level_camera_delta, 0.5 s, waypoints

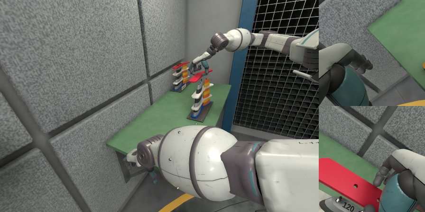R 257 335 1014, 0 100 0, -86 0 51, 27, tips 25 24 135, 25 88 135, 9 56 79. L -124 559 408, 1 100 0, 80 -1 -60, 119, tips 21 14 152, 34 -128 154, 9 -130 155. Base. Camera 1422, -4 49 87, 100 8 0

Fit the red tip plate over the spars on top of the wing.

R506502490500499501485t499523492i504479491m500500500 L500500500t501500501i500498500m500500500 B500500500
